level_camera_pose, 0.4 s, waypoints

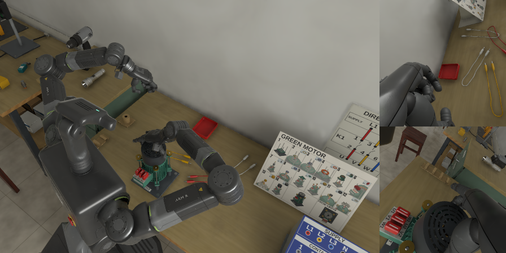R -107 995 726, -6 100 -7, -82 -1 57, 96, tips 0 -6 122, 26 138 103, 4 112 125, -13 111 121, -36 121 88. L -157 874 963, 0 100 -1, -100 0 -10, 18, tips 17 -24 106, 17 -70 108, 6 -44 74, -10 -40 66, -21 -39 60. Base. Camera 1225, 4 75 66, 100 -5 0
R473749432494600493418499557096t500500500i500500500m500500500r500500500l500500500 L461719491500600499400500490018t500500500i500500500m500500500r500500500l500500500 B500500500

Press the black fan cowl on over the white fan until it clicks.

R473749431494600492419500558096t499518503m499491502r501490503l500501498 Lt499500501m500500499l500500499
